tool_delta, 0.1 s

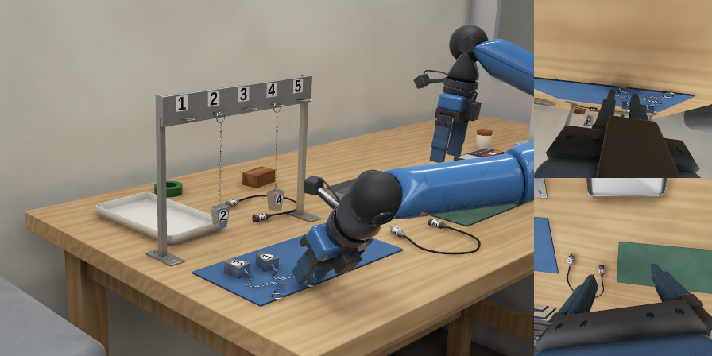R 376 410 1584, -12 99 -3, 52 9 85, 94. L 82 515 1204, -36 75 55, -83 1 -56, 28. Camera 542, 1 29 96, 100 -2 0

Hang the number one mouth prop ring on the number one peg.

R500500500 L503500504500500500500
